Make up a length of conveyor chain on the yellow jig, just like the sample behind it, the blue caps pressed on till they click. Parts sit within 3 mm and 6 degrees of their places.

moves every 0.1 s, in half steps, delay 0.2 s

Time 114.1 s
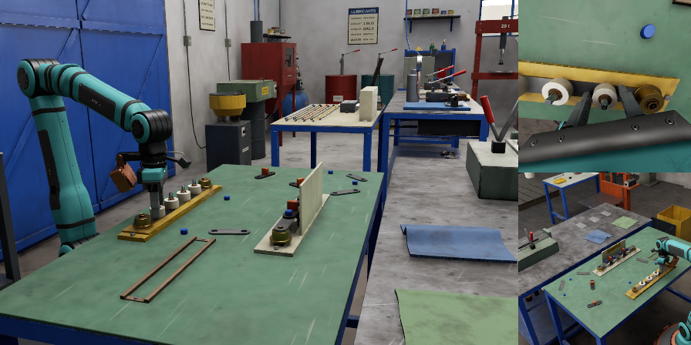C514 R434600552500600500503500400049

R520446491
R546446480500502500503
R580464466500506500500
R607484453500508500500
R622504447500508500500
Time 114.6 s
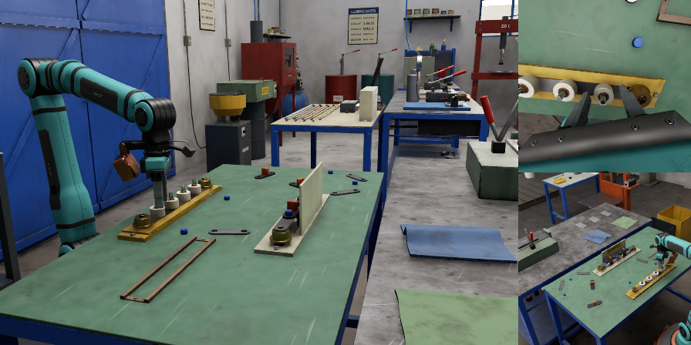C514 R439592550500600500503500400052

R629514443499508498500
R627520444499508498500
R624524448499508498500
R613528452499508498500
R595528460
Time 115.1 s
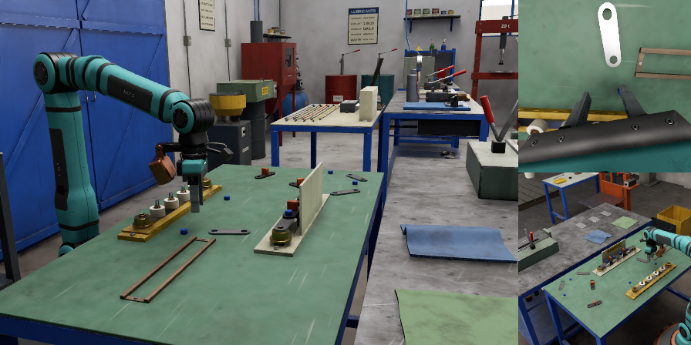C514 R465593539500600500497500400052

R567526471499504498500
R541520483
R518512492500502500500
hold
hold
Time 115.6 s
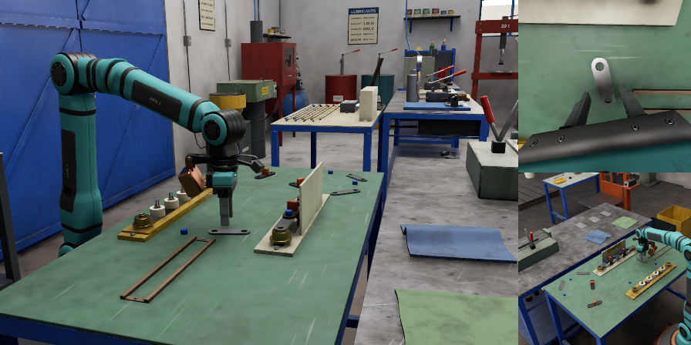C514 R482599532500600500493500400052

hold
R501512502
R503526501
R503534501
R501530502
R499522503
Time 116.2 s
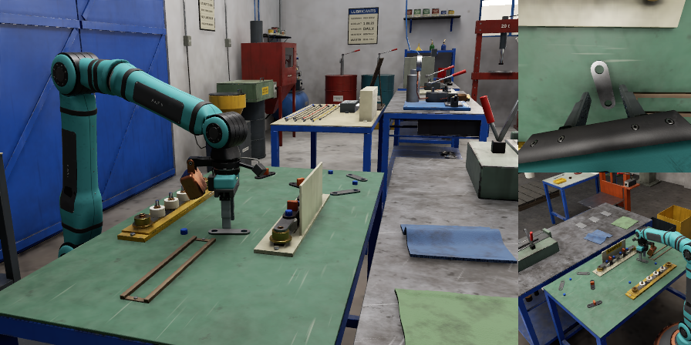C514 R483601531500600500493500400052

R498514501
R498506501
hold
R498498501499500498470
hold
